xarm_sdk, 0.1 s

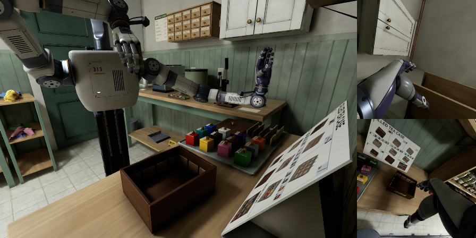R 380 44 355, 0 0 -100, 100 0 0, 96, tips 15 -12 123, 21 106 124, 4 106 125, -13 107 122, -28 104 102. L 459 666 397, 49 -26 83, 65 -52 -55, 96, tips 15 12 123, 21 -106 124, 4 -106 125, -13 -107 122, -28 -104 102. Base. Camera 970 -127 376, -82 48 -32, 51 86 -1
right.set_servo_cartesian([379.7, 44.5, 354.8, 179.9, -0.1, 90.0])
right.set_gripper_position(850)
right.move_thumb(14.9, -12.0, 123.1)
right.move_index(21.1, 105.6, 124.2)
right.move_middle(3.9, 106.3, 125.3)
right.move_ring(-12.6, 106.7, 121.6)
right.move_little(-28.1, 104.3, 102.2)
left.set_servo_cartesian([459.5, 665.7, 396.6, -33.7, -5.0, -125.2])
left.set_gripper_position(850)
left.move_thumb(15.0, 12.1, 123.1)
left.move_index(21.1, -105.7, 124.2)
left.move_middle(3.9, -106.2, 125.3)
left.move_ring(-12.6, -106.9, 121.6)
left.move_little(-28.1, -104.4, 102.2)
base.move(0.0, 0.0, 0.0)

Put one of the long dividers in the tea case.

right.set_servo_cartesian([379.8, 44.3, 354.9, 179.9, 0.0, 90.0])
left.set_servo_cartesian([443.6, 697.1, 382.1, -42.1, -7.5, -122.8])
left.move_thumb(15.0, 12.0, 123.1)
left.move_index(21.1, -105.6, 124.2)
base.move(0.0, -0.1, 0.0)
